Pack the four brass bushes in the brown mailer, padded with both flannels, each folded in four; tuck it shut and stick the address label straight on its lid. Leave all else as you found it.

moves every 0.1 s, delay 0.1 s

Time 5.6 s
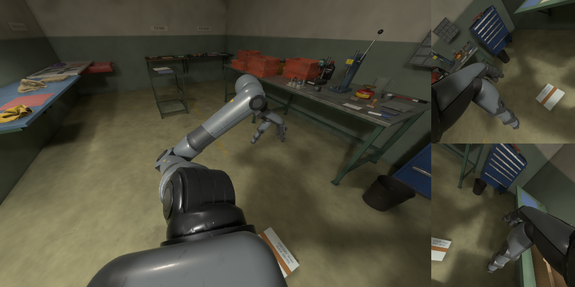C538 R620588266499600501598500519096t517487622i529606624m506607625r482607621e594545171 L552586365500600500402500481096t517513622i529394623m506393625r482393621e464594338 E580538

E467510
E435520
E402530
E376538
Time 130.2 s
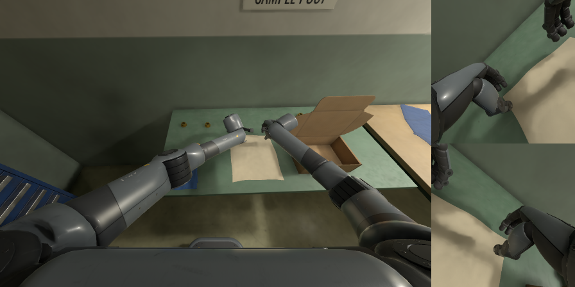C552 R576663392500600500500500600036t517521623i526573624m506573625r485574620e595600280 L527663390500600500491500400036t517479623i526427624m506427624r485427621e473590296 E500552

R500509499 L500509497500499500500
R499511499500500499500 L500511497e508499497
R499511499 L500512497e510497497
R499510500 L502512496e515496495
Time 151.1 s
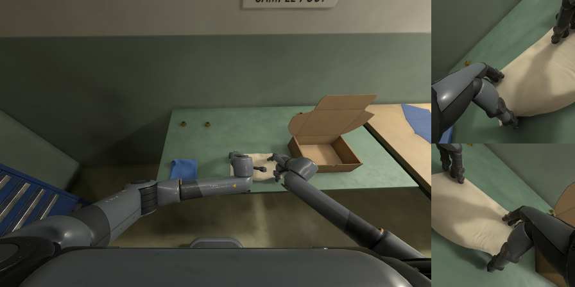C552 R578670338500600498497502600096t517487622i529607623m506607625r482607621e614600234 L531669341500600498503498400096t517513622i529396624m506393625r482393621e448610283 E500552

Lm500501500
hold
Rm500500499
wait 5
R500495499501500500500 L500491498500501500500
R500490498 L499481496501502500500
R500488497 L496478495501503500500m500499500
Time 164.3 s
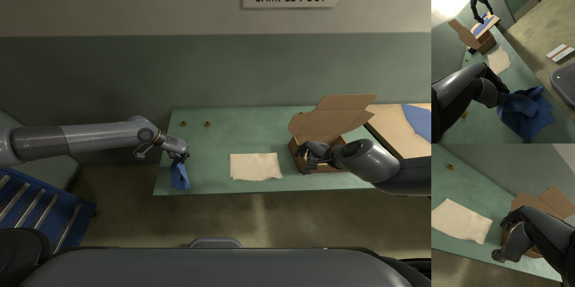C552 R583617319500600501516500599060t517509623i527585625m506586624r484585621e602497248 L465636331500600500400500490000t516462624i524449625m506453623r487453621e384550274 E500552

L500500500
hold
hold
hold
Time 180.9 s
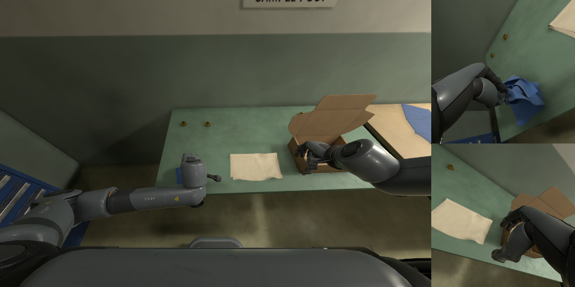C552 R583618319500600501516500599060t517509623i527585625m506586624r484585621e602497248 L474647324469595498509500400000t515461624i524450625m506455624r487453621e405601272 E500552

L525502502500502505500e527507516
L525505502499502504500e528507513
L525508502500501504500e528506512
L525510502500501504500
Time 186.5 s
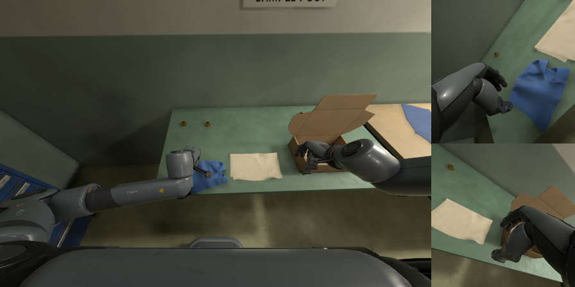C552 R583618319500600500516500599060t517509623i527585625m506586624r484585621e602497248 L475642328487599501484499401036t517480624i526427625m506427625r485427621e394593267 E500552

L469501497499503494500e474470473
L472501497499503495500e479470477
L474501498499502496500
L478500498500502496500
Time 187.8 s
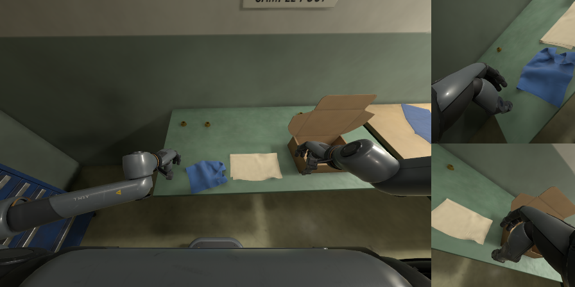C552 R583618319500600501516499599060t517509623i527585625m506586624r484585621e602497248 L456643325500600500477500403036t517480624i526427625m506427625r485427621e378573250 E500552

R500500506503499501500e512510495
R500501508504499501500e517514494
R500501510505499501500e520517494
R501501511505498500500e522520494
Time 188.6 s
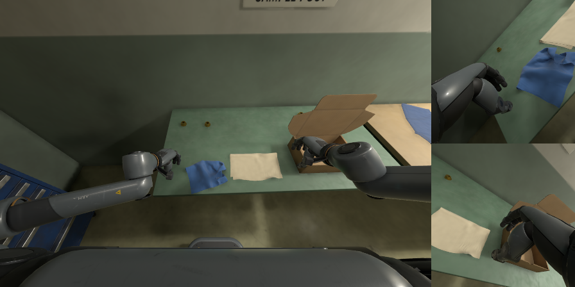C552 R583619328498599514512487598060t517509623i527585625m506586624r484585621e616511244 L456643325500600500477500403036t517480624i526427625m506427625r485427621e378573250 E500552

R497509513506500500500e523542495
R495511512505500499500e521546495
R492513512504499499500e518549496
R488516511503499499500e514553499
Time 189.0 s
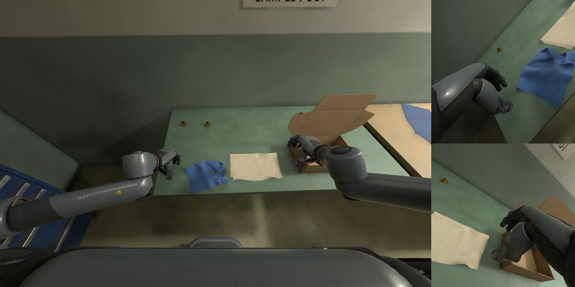C552 R582624333499598521511479597060t517509623i527585625m506586624r484585621e626529242 L456643325500600500477500403036t517480624i526427625m506427625r485427621e378573250 E500552

R487519509e509557500
R482519508500499499500e504557502
R478520506499498498500e499557504
R473520505498497498500e495556505
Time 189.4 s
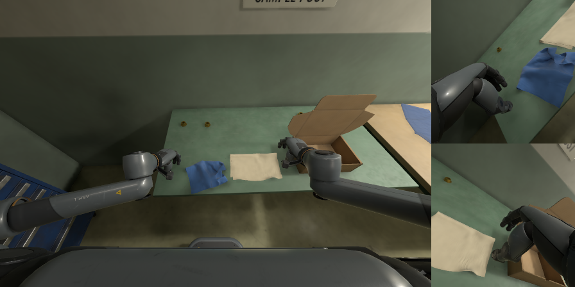C552 R575633337500598521510479597060t517509623i527585625m506586624r484585621e631554242 L456643325500600500477500403036t517480624i526427625m506427625r485427621e378573250 E500552

R470520503497496499500e489555506
R466519502496495499500e485553506
R462517501496494499500e481551508
R460515499495493499500e478547509
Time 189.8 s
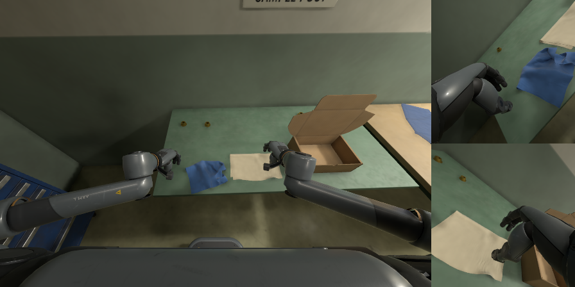C552 R561642338501599516503484599060t517509623i527585625m506586624r484585621e626578245 L456643325500600500477500403036t517480624i526427625m506427625r485427621e378573250 E500552

R458512497495493500500e475543509
R458509496496492500500e474537508
R459507495496491500500e473533508
R461504495496491500500e473529509
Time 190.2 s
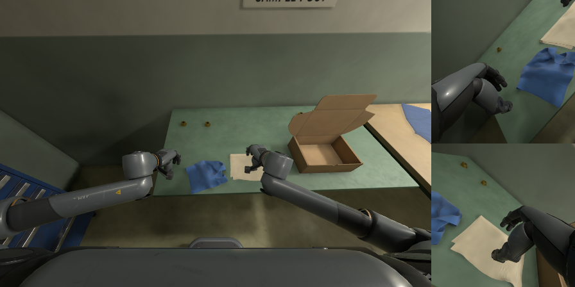C552 R543647336500600508491492599060t517509623i527585625m506586624r484585621e616597248 L456643325500600500477500403036t517480624i526427625m506427625r485427621e378573250 E500552

R463502495496492500500e473525508
R467501495497492500500e475520507
R471500495498493500500e478517506
R475498495498494500500e482513505
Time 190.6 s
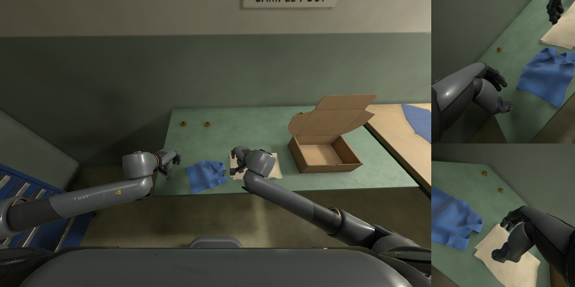C552 R527648333500600502478498598060t517509623i527585625m506586624r484585621e604608252 L456643325500600500477500403036t517480624i526427625m506427625r485427621e378573250 E500552

R480498496498495500500e485509504
R486499497499496500500e489506503
R492499498e494504501
hold
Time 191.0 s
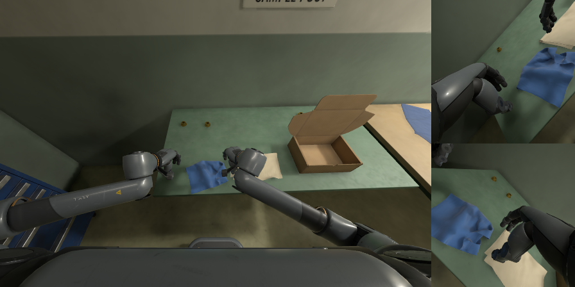C552 R519648332500600500472500596060t517509623i527585625m506586624r484585621e598612254 L456643325500600500477500403036t517480624i526427625m506427625r485427621e378573250 E500552

hold
hold
R498502499t500505500i500495500m500496500r500496500 L504502498500503500500t500499500i500501500m500501500r500501500
R495504497t500510500i499490500m500490500r501490500 L509505496500505500500
R494505497t500512500i499488500m500488500r501488500 L511507496500506500500
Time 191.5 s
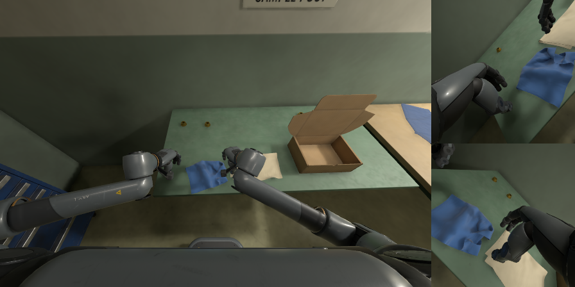C552 R518648331500600500472500596059t517510623i527584625m506585624r484584621e597613254 L456643325500600500475500403036t517480624i526427625m506427625r485427621e378573250 E500552

R494505497t500511500i499490500m500488500r501489500 L512507495500506500500
R493506496i500496500m500499500r500496500 L514508494500507500500
R492506496t500498500i500499500m500499500r500498500 L515508494500508500500
R491506496t500501500i500498500m500498500r500499500 L516509493500508500500
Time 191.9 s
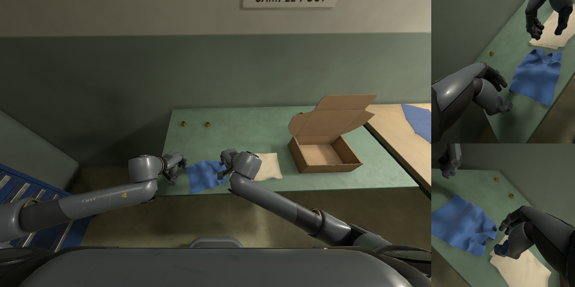C552 R516650330500600500472500596033t517522623i526572625m506572624r485571621e595614253 L462646323500600500466500406035t517479624i526428625m506428625r485428621e380577251 E500552

R491507495499500500500t501509498i499493499m500495499 L517510493500508500500
R491509495t500501500i500498500m500499500 L518511493500509500500
R492510496t500504500i500497500m500499500 L518511493500510500500
R494511496t500497501i500503501m500500501 L517512493500509500500
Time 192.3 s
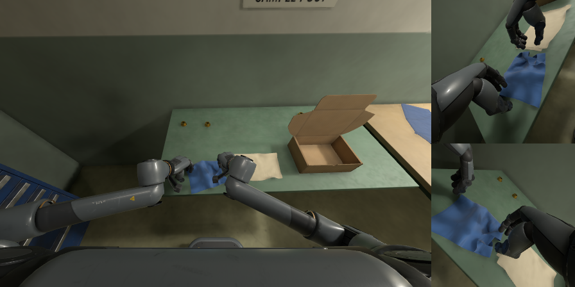C552 R512654328500600500472500596026t517527623i525567624m506570624r485571621e592616253 L469651320500600500454500411035t517479624i526428625m506428625r485428621e382582254 E500552

R496511497i500502500 L515514494500508500500
R497512498 L510515495500505500500
R498511499 L507516496500503500500
R499510499 L505516497e504508501
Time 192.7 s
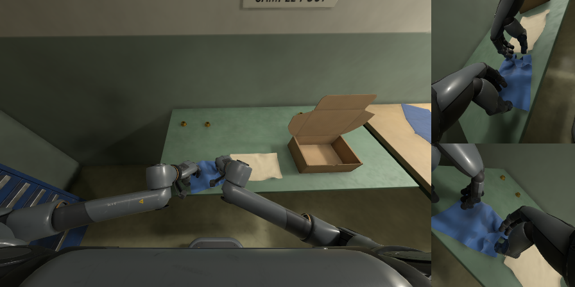C552 R510659327500600499472501596029t517524623i526570625m506570625r485571621e590617252 L476657317499600500444499417035t517479624i526428625m506428625r485428621e385587255 E500552

R500509499 L504515497500501500500
R500508500 L503513498
R500507500 L503512498500501499500
R500504499
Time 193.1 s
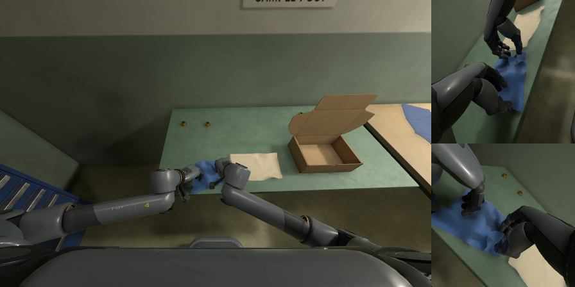C552 R509663326500600500472500596030t517524623i526570624m506570625r485571621e590618251 L478663316499600500443499418035t517479624i526428625m506428625r485428621e387591255 E500552

L501502499
R500500500
hold
hold
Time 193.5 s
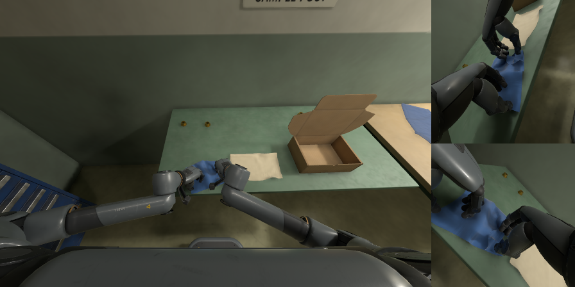C552 R509664326500600500472501596030t517524623i526570624m506570625r485571621e590618250 L478665316500600500442500418035t517479624i526428625m506428625r485428621e388592255 E500552

R500503500 L500502500
R500506499 L499505500
R500507499500500501500 L499506500
R500507499 L500506500501501501500
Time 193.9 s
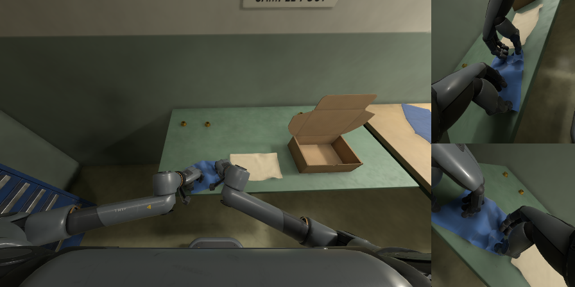C552 R509665326500600500472500596030t517524623i526570624m506570625r485571621e590618250 L478667316500600500442500418035t517479624i526428625m506428625r485428621e388592255 E500552

R501507499 L500506500
R500507499 L500506501500500500500
R500504500
R500501500501499500500
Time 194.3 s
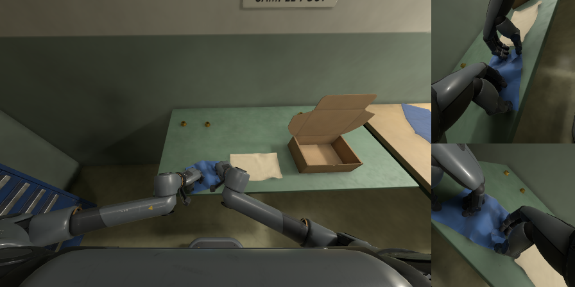C552 R509668326499600500472500596030t517524623i526570624m506570625r485571621e590618249 L478669316500600500442500419034t517479624i526428625m506428625r485428621e389593255 E500552

hold
R500500500500500500500
hold
R500501501 L500501500
R500502501
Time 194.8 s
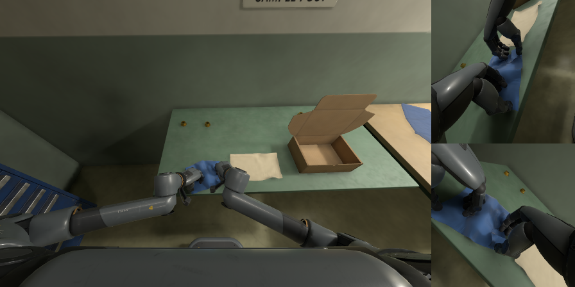C552 R509668326499600500471500596030t517524623i526570624m506570625r485571621e590618249 L478669316500600500442500419034t517479624i526428625m506428625r485428621e389594255 E500552

R500502500 L500502500
R500502500
R500502500
R500502500
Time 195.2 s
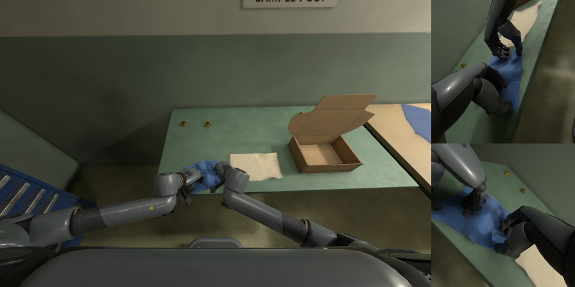C552 R509669326499600500471500596030t517524623i526570624m506570625r485571621e590618249 L478669317500600500442500419034t517479624i526428624m506428625r485428621e389594255 E500552

hold
R500501500
hold
R500502500i500500501
hold
Li500499501
hold
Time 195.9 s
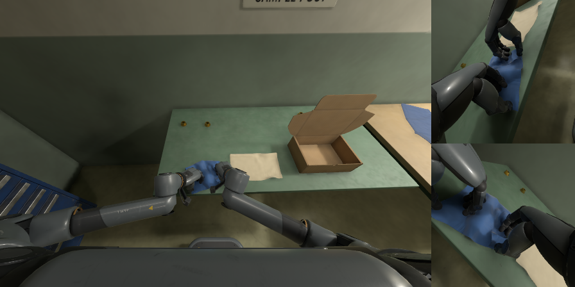C552 R509670326499600501471499596029t517524623i526570625m506570625r485571621e589618249 L478669317500600501442500419034t517479624i526429625m506428625r485428621e389594255 E500552

hold
Rt500505500i499493500m500495500r500494500 Lt500495500i500505500m500505500r500505500
Li499506500
Ri499492499m500495500r501494500 Lt500495500i499507500m500505500r500505500
Rt500504500i499492499m500495500r501494500 Lt500495500i499507500m500505500r500505500
Rt500504500i499493499m500495500r501494500 Lt500496500i499507499m500505500r500505500
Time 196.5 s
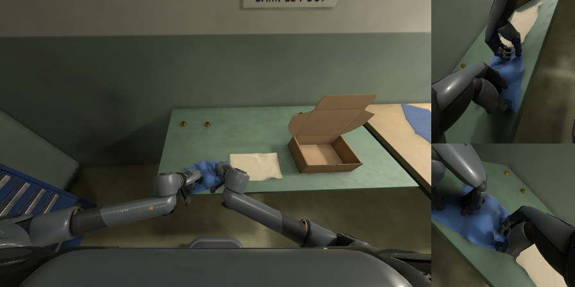C552 R509670326499600501471499596020t517528624i525564625m506565625r486565621e589618249 L478669317500600501442501419025t517474624i525433625m506433625r486432621e389594254 E500552

Ri499494500m500495500r501494500 Lt500496500i499507499m500505500r500506500
Rt500504500i499494500m500495500r501494500 Lt500495500i499507500m500505500r500506500
Rt500504500i499494500m500495500r501494500 Lt500495500m500505500r500506500
Rt500505500i499493499m500495500r501494500 Lt500495500i499505500m500505500r501506500
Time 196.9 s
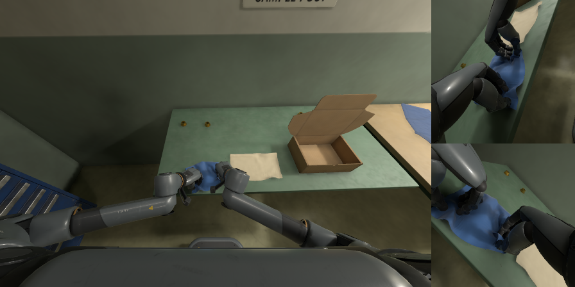C552 R509670326499600501471499596010t517532624i524558625m506559625r486558621e589618249 L478669317500600501442500419013t517470624i525441625m506439625r486439621e389594255 E500552

Rt500505500i499492499m500495500r501494499 Lt500495500i499507500m500505500r501506500
Rt500506500i499493499m500495500r501494499 Lt500494500i499507499m500505500r501506500
Rt500507500m500495500 Lt500494500i499508499m500506500r501506500
Rt500508499m500494500r500497500 Lt500494499m500506499r501506499
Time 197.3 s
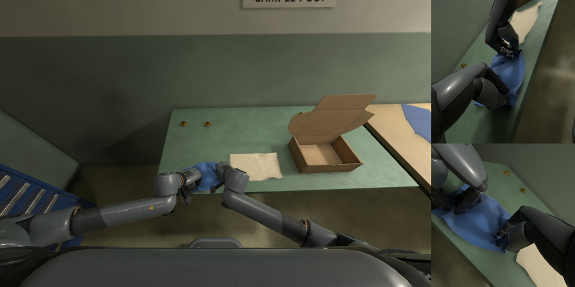C552 R509670326499600500471499596001t517535624i524552625m506553625r487550621e589618249 L478669317500600501442500419002t517464624i524446626m506445625r487446621e389594255 E500552

Rt500511497i499494498m500497499 Lt500494499m500506499
Rt502525490i499486494m500492496 Lt501490497i499506498m500503498
Rt504537483i498479490m500489494 Lt502477492i499514495m500506497r500501500
Rt505539481i498477489m500489494 L499502499t504465484i498521491m500510495
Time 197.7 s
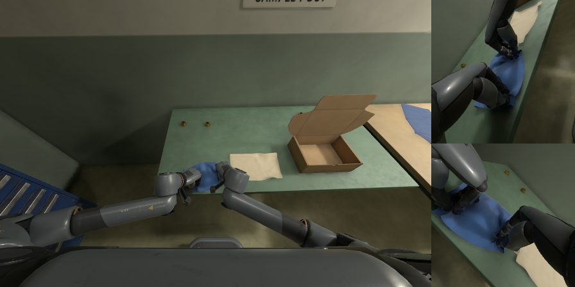C552 R509670326499600500471500596000t517538624i524550625m506550625r487547621e589618249 L478669317500600500442500419000t517464625i524448625m506447625r487452621e389594255 E500552

Lt505462481i498523489m500511494
hold
Rm500489494 Li498524488m500510494
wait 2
R501498501 L498497501i498525488
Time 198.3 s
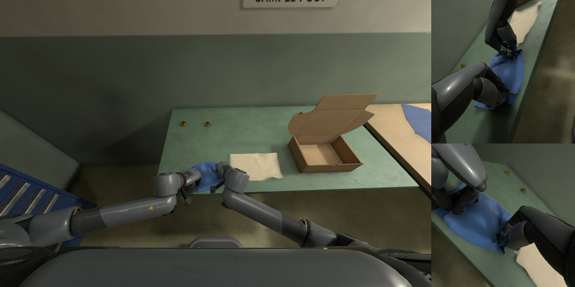C552 R509670326499600500471500596000t516539624i524550625m506549625r487547621e589618249 L478669316500600500442500419000t516461624i524447626m506449624r487452621e389594255 E500552

R501494501 L496492502
R500490501 L495489503
R500488501 L493488503m500510495
R500487502500500499500 L492486504
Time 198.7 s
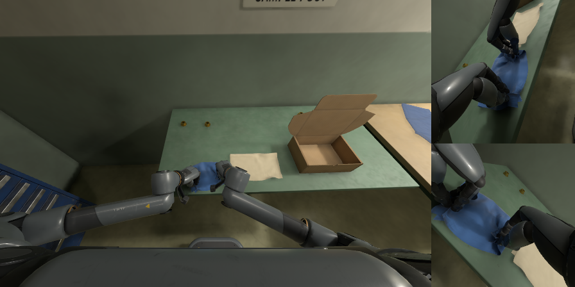C552 R509667326499600500471500596000t515539624i524550625m506549625r487547621e590618249 L476665317500600500442500419000t516461624i524447626m506449624r487452621e387591254 E500552

R500486502500501499500 L491486505
R499485503 L490485506500501500500
R499484504500502500500 L488485507500502500500
R499484505500503500500 L487486507500502500500
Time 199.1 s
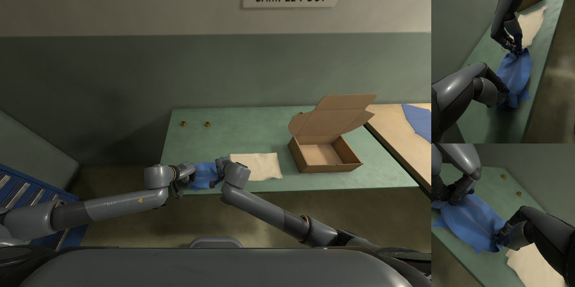C552 R509660327500600500472500596000t515539624i524550625m506549625r487547621e589618251 L472659319500600500441500419000t516461624i524447626m506450624r487452621e384585255 E500552

R498484505 L487487507500502500500
R498485504500502500500 L488486507
R500487504500502499500 L488487507500501500500
R501488504500502499500 L488489506
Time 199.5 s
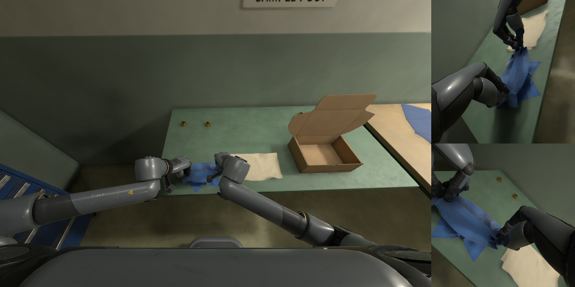C552 R508654329499600500476500597000t515540624i524550625m506550626r487547621e588618253 L467653322500600500439501421000t516461624i524447626m506449625r487452621e381577256 E500552

R500489504500502499500 L488490505499502501500
R501490504 L489492505
R502492504500501499500 L490493504500501501500
Rm500487492 L493497502
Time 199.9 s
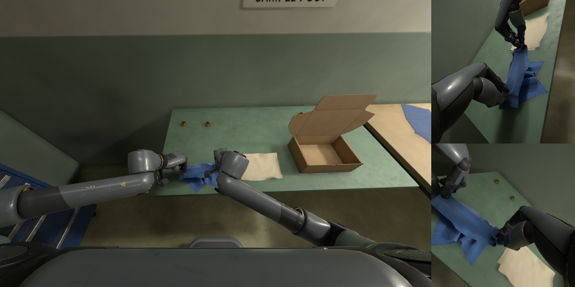C552 R507649331500600500477500597000t514541624i524549625m506549626r487547621e586618255 L463648325500600500437500422000t516460624i524446626m506449625r487452621e379570257 E500552

R501499500
R501500500
hold
hold
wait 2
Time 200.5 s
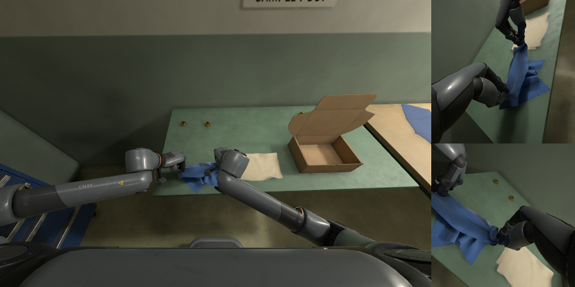C552 R507648331500600500478500597000t514541624i524549625m506548625r487547621e585618256 L462648325500600500437500423000t516460624i524446626m506449625r487452621e378568256 E500552

hold
R500494502500501500500e501498505 L499494502
R499487504 L498487505
R499483505500501499500 L498483506500501500500
R499482504500501499500 L498482507
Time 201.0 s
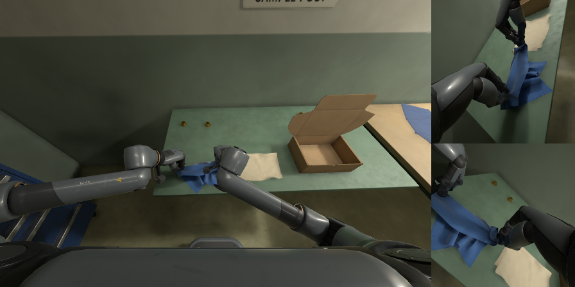C552 R507644332500600500479500598000t514541624i524549625m506548625r487547621e585618258 L462644326500600500437500423000t516460624i524446626m506449625r487452621e378567257 E500552

R498480505501501500500 L498481507500501500500
R498479505501502500500 L498479507
R498477506 L498477508500502501500
R497476506500501500500 L498475509
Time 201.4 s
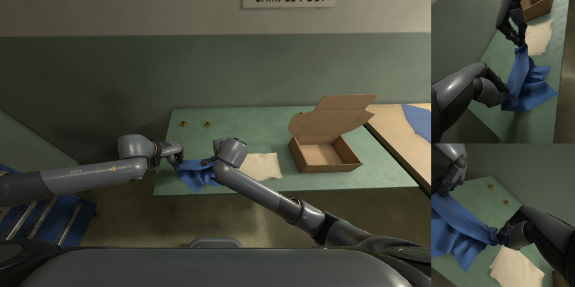C552 R506635334500600501481499598000t514541624i524549625m506548625r487547621e582618262 L461635329500600500435500424000t516460624i524446626m506449625r487452621e378560258 E500552

R497474507 L498474510
R497472507500501499500 L498473510500501500500
R497471507500502499500 L498472510
R497472507 L497471511500501500500
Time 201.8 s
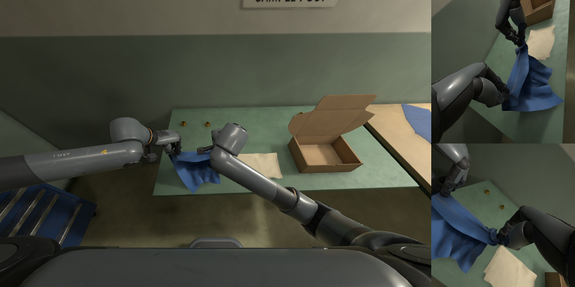C552 R504624337500600500482500598000t514541624i524549625m506548625r487547621e578616269 L460624334500600500434500425000t515460624i524446626m506449625r487452621e377553259 E500552

R497472508500501500500e491492519 L497471511e502482503
R498472507e491491519 L498472511499501500500
R498473507500501500500e490491518 L498473510
R498475507 L498475509500501500500
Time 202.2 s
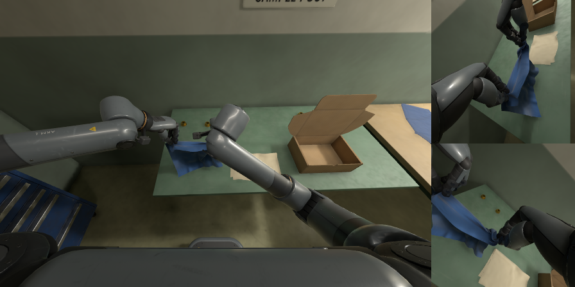C552 R503611340500600500484500599000t514541624i524549625m506548625r487547621e573613277 L459611339500600500433499426000t515460624i524446626m506449625r487452621e378546260 E500552

R498476506500501500500 L498476508
R498478505 L497478508
R498480505 L498480508500501500500
R498482505 L498482507
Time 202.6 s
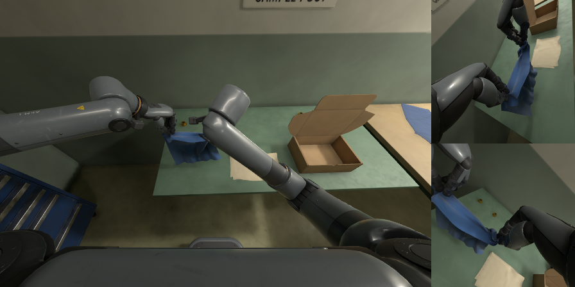C552 R502601343500600500485500599000t514541624i524549625m506548625r487547621e568609284 L458601342500600500432500427000t515460624i524446626m506449625r487452621e379542261 E500552

R499483505500501500500 L499483506
R499484504 L499484506
R499490502 L499490503
hold
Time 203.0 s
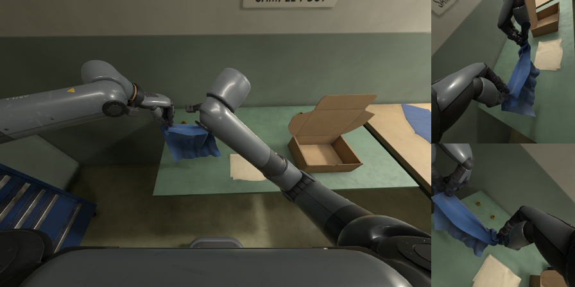C552 R501594345500600500485500599000t514541624i524549625m506548625r487547621e565606288 L457594345500600500432500427000t515460624i524447626m506449625r487452621e379541262 E500552

L500500500
hold
hold
hold
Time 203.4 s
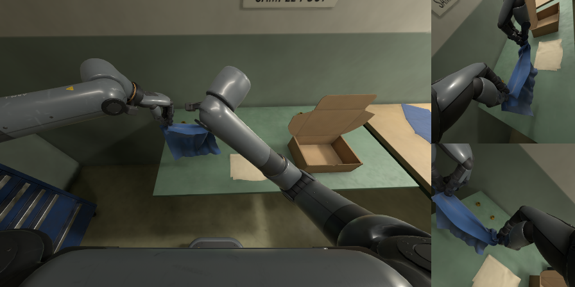C552 R501594345500600500485500599000t514541624i524549625m506548625r487547621e564606289 L457594345500600500432500427000t515460624i524446626m506449625r487452621e379541262 E500552

hold
hold
hold
hold
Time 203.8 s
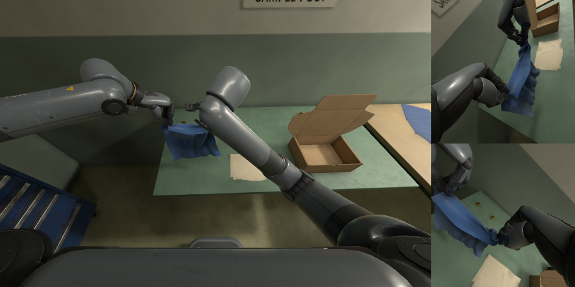C552 R501594345500600500485500599000t514541624i524549625m506548625r487547621e564606289 L457594345500600500432500427000t515460624i524446626m506449625r487452621e379541262 E500552

hold
hold
hold
hold
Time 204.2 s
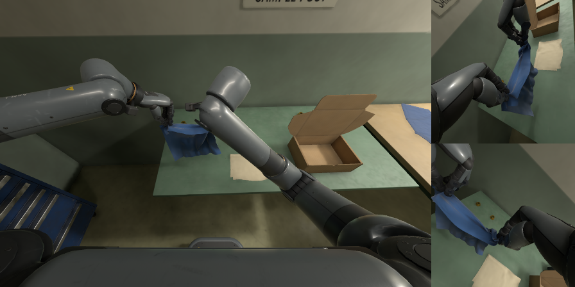C552 R501594345500600500485500599000t514541624i524549625m506548625r487547621e564606289 L457594345500600500432500427000t515460624i524446626m506449625r487452621e379541262 E500552

hold
hold
hold
hold
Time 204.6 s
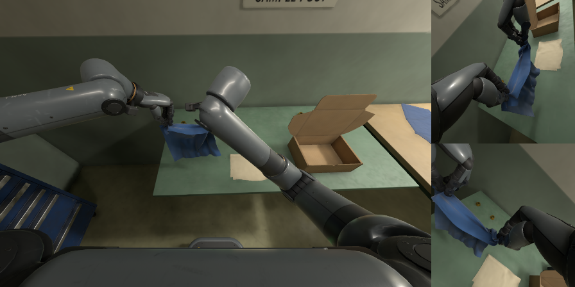C552 R501594345500600500485500599000t514541624i524549625m506548625r487547621e564606289 L457594345500600500432500427000t515460624i524446626m506449625r487452621e379541262 E500552

hold
hold
hold
hold
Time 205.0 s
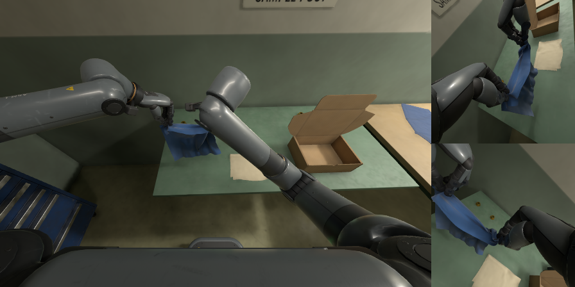C552 R501594345500600500485500599000t514541624i524549625m506548625r487547621e564606289 L457594345500600500432500427000t515460624i524446626m506449625r487452621e379541262 E500552

hold
hold
hold
hold
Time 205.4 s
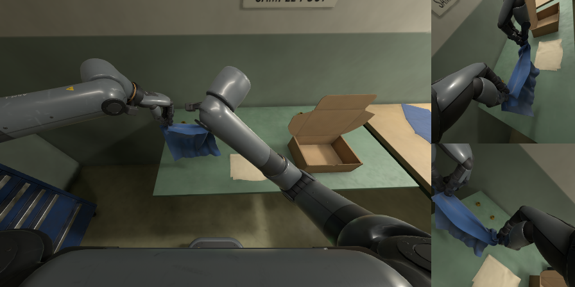C552 R501594345500600500485500599000t514541624i524549625m506548625r487547621e564606289 L457594345500600500432500427000t515460624i524446626m506449625r487452621e379541262 E500552

hold
hold
hold
hold
